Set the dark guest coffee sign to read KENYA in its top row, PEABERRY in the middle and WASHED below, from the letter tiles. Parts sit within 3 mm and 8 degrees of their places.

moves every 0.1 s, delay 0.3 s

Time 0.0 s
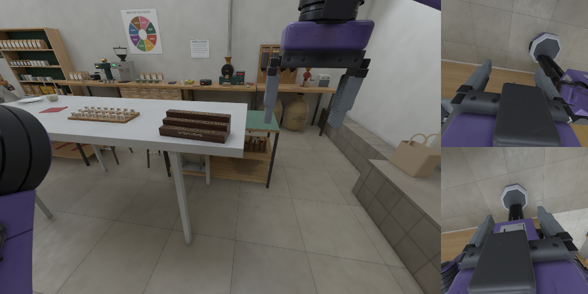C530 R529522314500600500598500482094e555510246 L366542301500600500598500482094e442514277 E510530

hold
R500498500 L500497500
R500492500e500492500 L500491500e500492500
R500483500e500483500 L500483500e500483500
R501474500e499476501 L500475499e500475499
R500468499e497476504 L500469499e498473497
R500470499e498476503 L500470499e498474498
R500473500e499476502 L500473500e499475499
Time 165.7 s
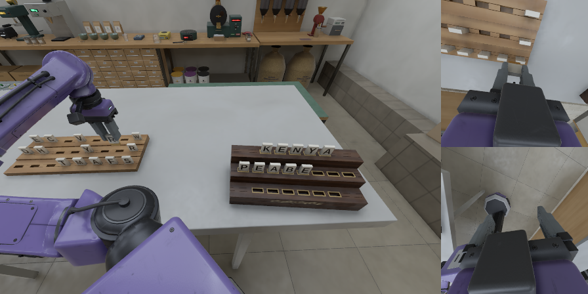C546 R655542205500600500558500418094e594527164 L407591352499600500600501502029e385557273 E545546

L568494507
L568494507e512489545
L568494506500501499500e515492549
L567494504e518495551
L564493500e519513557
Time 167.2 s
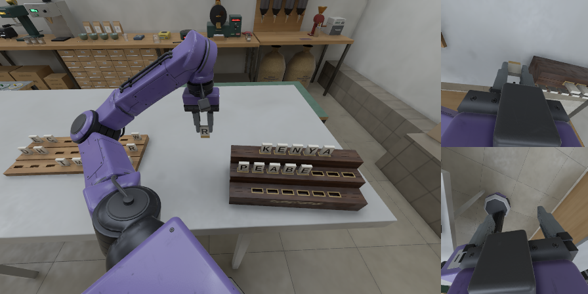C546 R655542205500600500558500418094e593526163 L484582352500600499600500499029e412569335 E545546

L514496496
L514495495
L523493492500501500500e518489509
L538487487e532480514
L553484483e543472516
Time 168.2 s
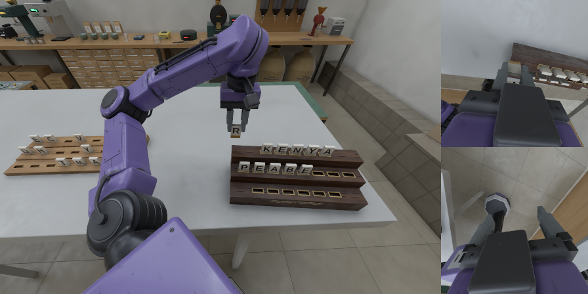C546 R655542205500600500558500418094e594526163 L510574343499600500600501499029e433557344 E545546

L564501479500501498500e554475491
L565502479e557483490
L565504479e559492489
L565506479500501499500e561498486
L560515480e557506485
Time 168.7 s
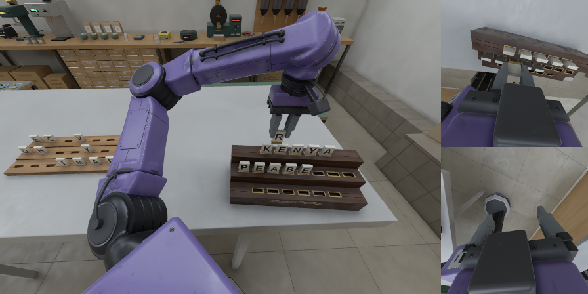C546 R655541205500600500558500418094e594526164 L539573334499600500600501498029e458543343 E545546

L554527482e550514487
L541537486500501498500e537520493
L527541491e522524500
L513536496e510522504
L505527498499501499500
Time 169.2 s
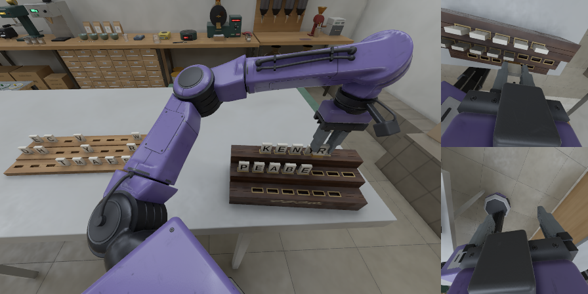C546 R655542205500600500558500418094e594526164 L566579326499600500600501497029e483542337 E545546

L501516499
hold
hold
hold
hold
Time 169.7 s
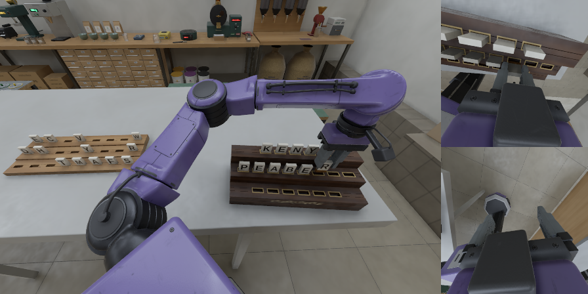C546 R655541205500600500558500418094e594526164 L571592324500600500600500495029e490550337 E545546

hold
hold
L499500500
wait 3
L500501501
L499502501
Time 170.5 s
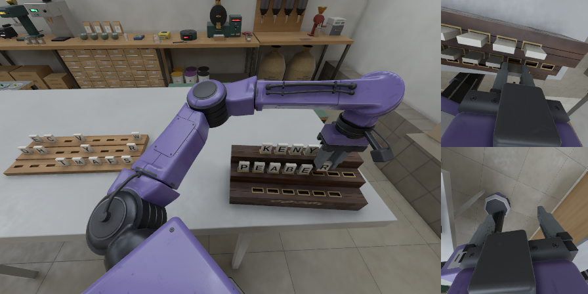C546 R655542205500600500558500418094e594526164 L571592324500600500600500495029e489550338 E545546

L499504501
L499505501
L500506501
L500506500
L500506500
L500506500
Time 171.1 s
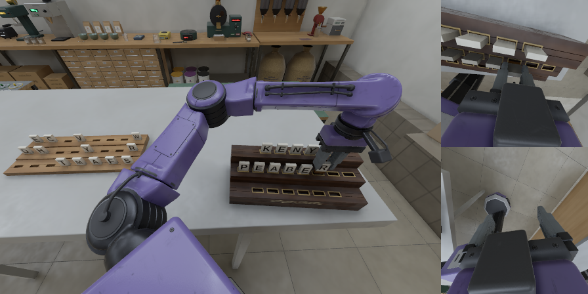C546 R655542205500600500558500418094e594526164 L571593324500600500600500495029e489551338 E545546

L500506500
L500506500
L499505500
hold
hold
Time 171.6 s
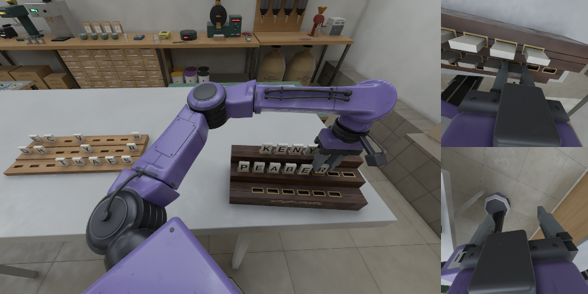C546 R655542205500600500558500418094e594526164 L571596324500600500600500495029e489552338 E545546

L500500500
hold
hold
hold
L500500500500500500510
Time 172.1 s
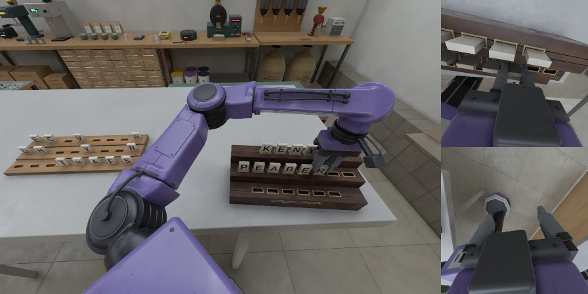C546 R655542205500600500558500418094e594526164 L571597324500600500600500495029e489552339 E545546

L500500500500500500507
hold
L499496500
L499488500
L497474501
L493460502500500500506e496480495
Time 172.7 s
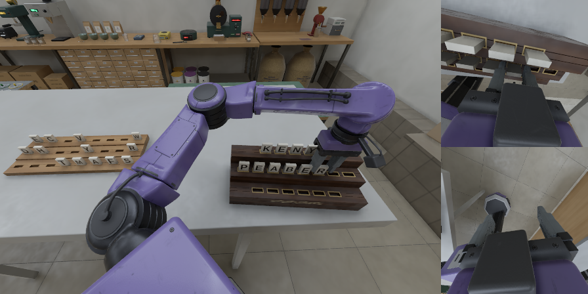C546 R655542205500600500558500418094e594526164 L571597324500600500600500495039e489552339 E545546

L482455505e485478499
L468458510500499500500e472480504
L453471515e458486511
L444483518e448494515
L439494520500499501500e443502516
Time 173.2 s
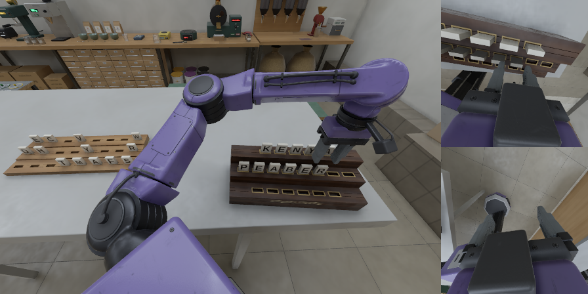C546 R655542205500600500558500418094e594526164 L569585325500600500600500495042e487546337 E545546

L438500520e441506513
L438504520500499501500e440509509
L438505519500499501500e440512505
L438507519e440516502
L438509519499499501500e442519498
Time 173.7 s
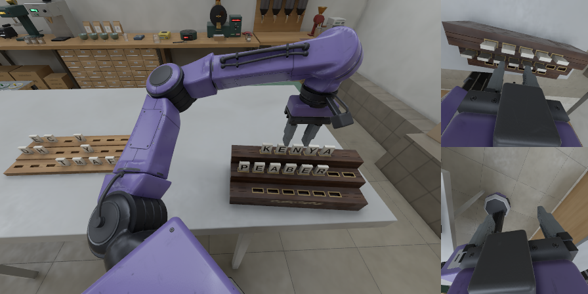C546 R655542205500600500558500418094e594526164 L545577333501600500600499497042e464543343 E545546

L438513520e443523494
L440518519500499501500e445526490
L442523518500499501500e447531487
L443526518
L443526518500499502500
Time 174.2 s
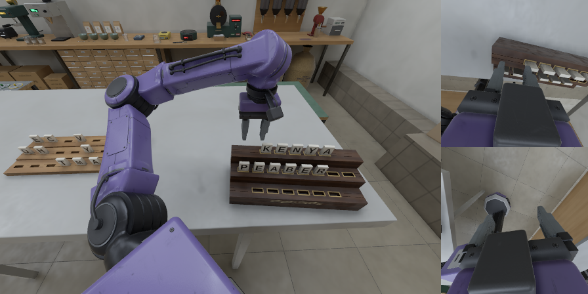C546 R655542205500600500558500418094e594526164 L517580341501600500600499498042e437551344 E545546

L442523518
L440519518500499501500
L439515518
L438512516500498501500
L437511514e467523462
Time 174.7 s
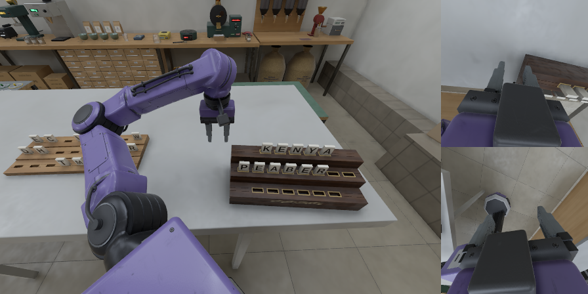C546 R655542205500600500558500418094e594526164 L491590350501600501600499500042e414565335 E545546

L437511511e468517458
L436510509500499501500e470510455
L435509508e474505455
L435509508500499501500e478501456
L435508507e482498458
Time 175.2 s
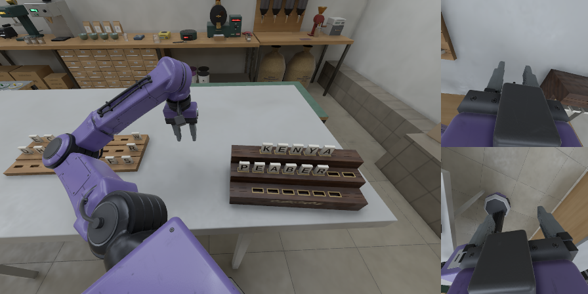C546 R655542205500600500558500418094e594526164 L464596356501600500600499501042e397578319 E545546

L435508507500499501500e486495461
L436506507500498501500e488492464
L437505508e491490469
L444505507e493489474
L453506506e496493482
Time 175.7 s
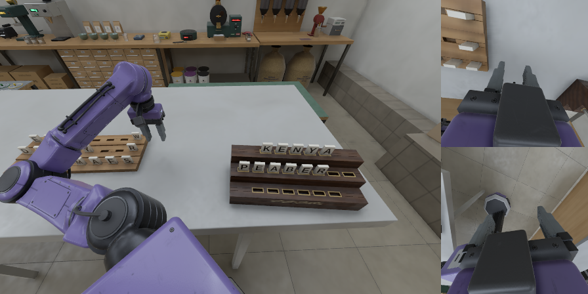C546 R655541205500600500558500418094e594526164 L435600360501600500600499502042e387580299 E545546

L467507504500499501500e498500489
L480508502
L492506501
L497504500
hold
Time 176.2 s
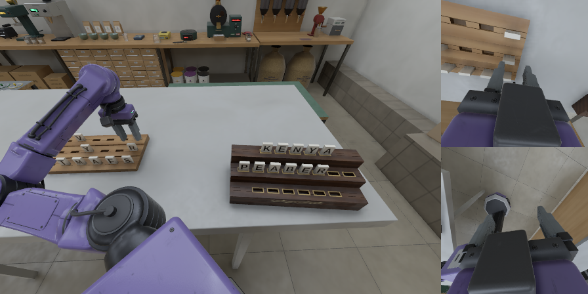C546 R655541205500600500558500418094e594526164 L411602363501600500600499504042e385576289 E545546

hold
hold
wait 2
L501508499
L501515498
L500520498
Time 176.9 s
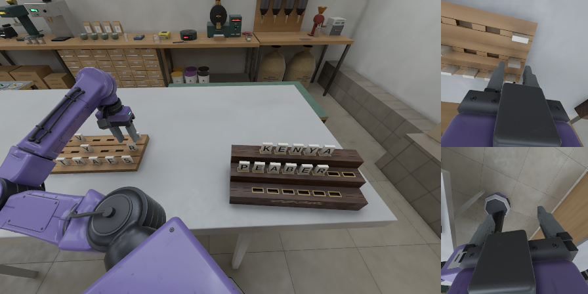C546 R655541205500600500558500418094e594526164 L409604363500600500600500505042e385578288 E545546

L500518499
L500514500
L500509500
hold
hold
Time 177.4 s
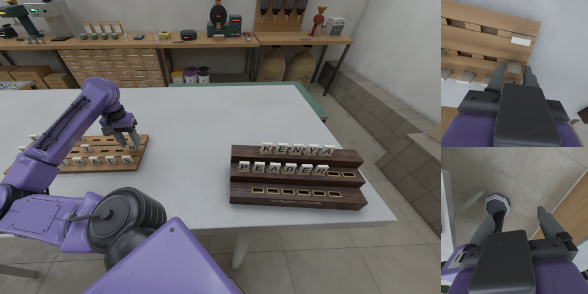C546 R655541205500600500558500418094e594526164 L409611362500600500600500505042e385582286 E545546

hold
L500500500500500500472
hold
hold
hold
L500499500
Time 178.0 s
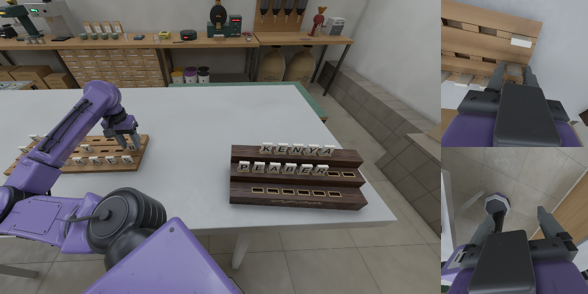C546 R655541205500600500558500418094e594526164 L409612362500600500600500505030e385583286 E545546

L500493500
L502486500
L510479499
L523476497e499484507
L541480495500501500500
L555486494
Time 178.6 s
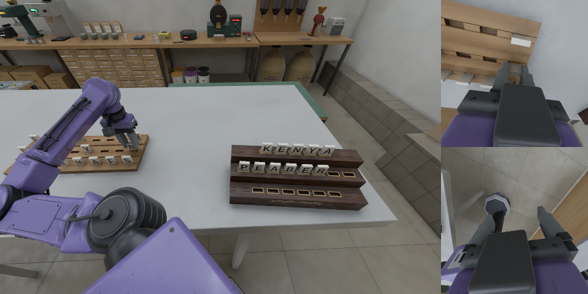C546 R655541205500600500558500418094e594526164 L409610362500600500600500505029e385582286 E545546

L563489493
L564488493500501500500
L564485493
L564483493500501499500e513486538
L563481493500501499500e518489543
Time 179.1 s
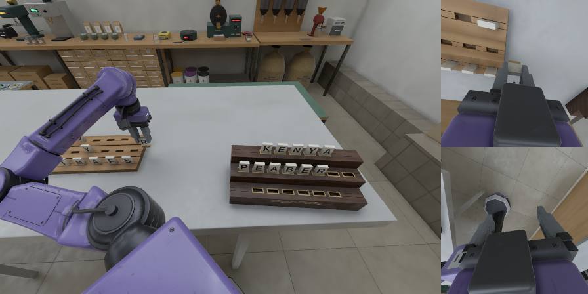C546 R655542205500600500558500418094e594526164 L427602360500600500600500504029e385574293 E545546

L563480493
L563479492500501499500
L563479491
L562478488499501499500
L561477486
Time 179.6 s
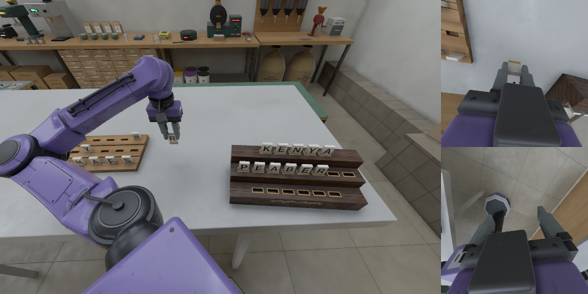C546 R655542205500600500558500418094e594526164 L456594357499600500600501503029e392566311 E545546

Re500500500 L561477484500501499500e556510550
L561477484e559500542
L561475483501502500500e558484533
L560475482e555475525
L560477481e553469517
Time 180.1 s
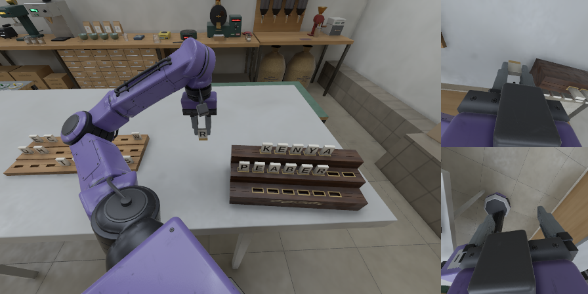C546 R655542205500600500558500418094e594526164 L484585352500600499600500502029e412569334 E545546

L560479481e552467511
L561485482500501499500e552468506
L562490482e552469501
L564495482e552472497
L564498482500501498500e552472492
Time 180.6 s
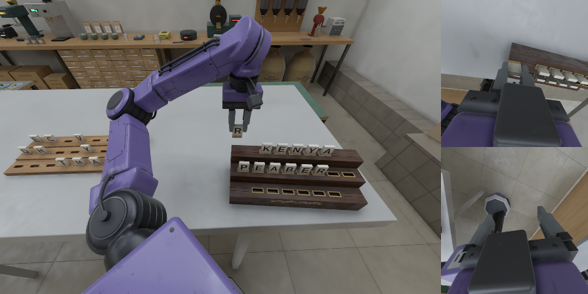C546 R655542205500600500558500418094e594526164 L512574344499600500600501500029e437558346 E545546

L565500482e552473488
L564501482e553477484
L564501482500501498500e557486482
L564502482e559495480
L564505483e560501478
